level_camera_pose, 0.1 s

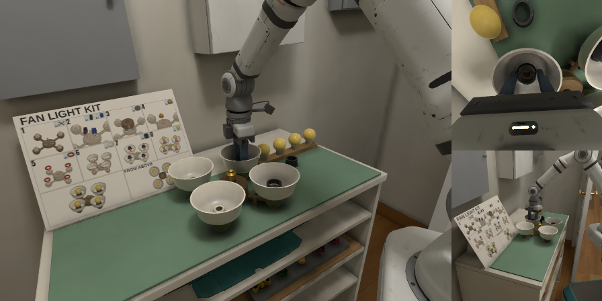R 19 356 680, -1 100 1, 28 1 -96, 44. Base. Camera 429, -3 43 90, 100 7 0
R505589420499600501528501404044 B500500500

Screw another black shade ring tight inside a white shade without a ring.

R505589420500600501532501405044
